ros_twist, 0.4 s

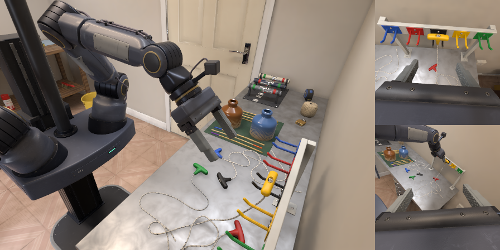R 245 -246 474, 74 56 -38, 68 -63 38, 110. L 644 42 309, 71 0 -70, -1 -100 -1, 83. Base. Camera 777 -297 601, -46 69 -56, 83 56 2

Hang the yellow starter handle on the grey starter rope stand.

finished: true
